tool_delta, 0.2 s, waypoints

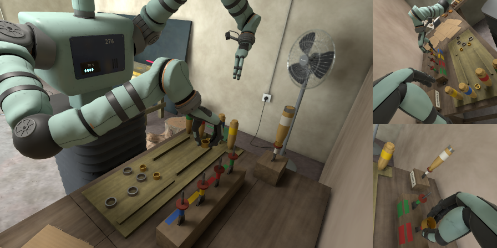R 66 310 465, -1 100 -1, 100 1 2, 16, tips 13 24 104, 20 53 105, 6 52 105. L 210 214 817, 0 100 0, 25 0 97, 81, tips 13 10 103, 20 -89 104, 5 -89 105. Base. Camera 491, 2 48 88, 100 -5 0

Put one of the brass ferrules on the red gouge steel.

R478531496499499500485t501510497i499494498m500496499 L500500500t500500500i500500500m500500500
